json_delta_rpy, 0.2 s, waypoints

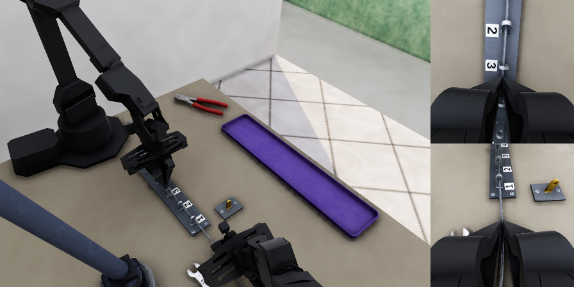R 190 -9 20, -4 67 -74, 99 11 4, 1. L 165 200 29, 2 -16 -99, -99 -11 0, 1. Camera -9 -328 671, 37 62 -69, 86 -52 0

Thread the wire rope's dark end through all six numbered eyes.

{"right": {"position": {"x": 0.3, "y": 2.5, "z": 0.6}, "rotation": {"roll": 0.0, "pitch": 0.1, "yaw": 0.0}, "grip": 0.00}, "left": {"position": {"x": -1.0, "y": 2.4, "z": 0.2}, "rotation": {"roll": 0.0, "pitch": -0.1, "yaw": 0.1}, "grip": 0.00}}
